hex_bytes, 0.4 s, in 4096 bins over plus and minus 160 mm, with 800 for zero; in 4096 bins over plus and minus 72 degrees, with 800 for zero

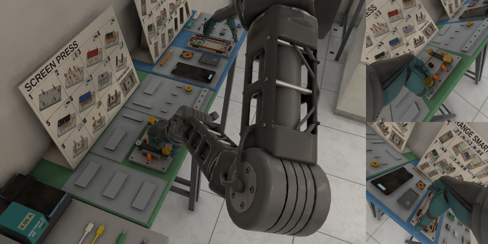R 160 710 1111, 0 100 0, -98 0 21, 96, tips 15 -12 123, 21 106 124, 4 106 125, -13 107 122. L -33 741 583, 1 100 0, 72 -1 -70, 32, tips 15 -23 125, 24 -70 125, 6 -70 125, -10 -40 66. Base. Camera 801, 1 73 68, 100 -2 0

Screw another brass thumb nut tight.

8008008008008008000008008008008008008008008008008008008007FA7F78038018092FFAB1800800800800800800800800800800800800800800800
